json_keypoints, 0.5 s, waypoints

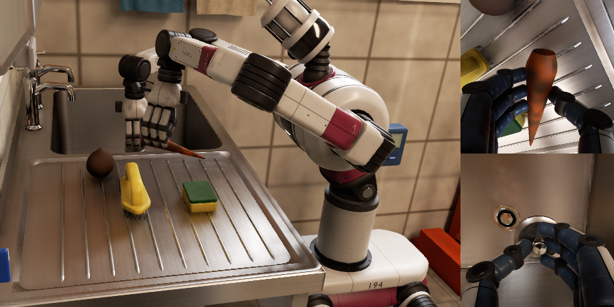R 651 -273 851, -1 1 -100, 0 100 1, 15, tips 0 -15 143, 23 9 145, 0 18 147, -23 9 145. L 622 27 986, 14 18 -97, -59 -77 -22, 21, tips 0 21 144, 23 -18 146, 0 -18 146, -23 -16 146. Camera 832 1252 1512, -28 -87 -41, -96 27 8
{"right": {"points": [652.2, -274.4, 970.8, 650.9, -290.8, 850.7, 650.9, -255.8, 851.0], "thumb": [0.0, -14.9, 143.5], "index": [23.0, 9.4, 144.7], "middle": [0.0, 17.9, 147.0], "ring": [-23.0, 9.5, 144.7]}, "left": {"points": [605.6, 5.9, 1102.9, 610.2, 11.3, 981.4, 634.3, 42.7, 990.5], "thumb": [0.0, 20.7, 144.4], "index": [23.0, -18.4, 146.4], "middle": [0.0, -17.6, 146.0], "ring": [-23.0, -16.4, 145.9]}}

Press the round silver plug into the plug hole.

{"right": {"points": [668.2, -306.3, 903.0, 668.3, -316.8, 783.0, 668.3, -295.8, 783.0], "thumb": [0.0, -8.2, 140.8], "index": [23.0, 9.3, 144.7], "middle": [0.0, 5.9, 143.0], "ring": [-23.0, 9.3, 144.7]}, "left": {"points": [593.0, -3.4, 1074.8, 600.0, 8.1, 954.9, 613.6, 29.8, 960.6], "thumb": [0.0, 9.5, 140.3], "index": [23.0, -11.5, 143.8], "middle": [0.0, -11.7, 144.2], "ring": [-23.0, -12.7, 144.0]}}
